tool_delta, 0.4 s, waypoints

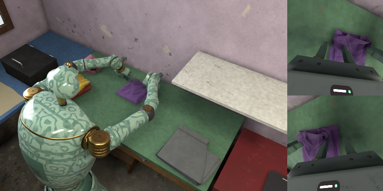R 40 1266 1276, -6 89 45, 84 29 -45, 49. L -103 1265 1377, 45 89 10, 73 -30 -61, 47. Base. Camera 1296, 0 72 69, 100 0 0

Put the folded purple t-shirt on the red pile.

R500498503499499501500 L499504503499501499500 B500500500
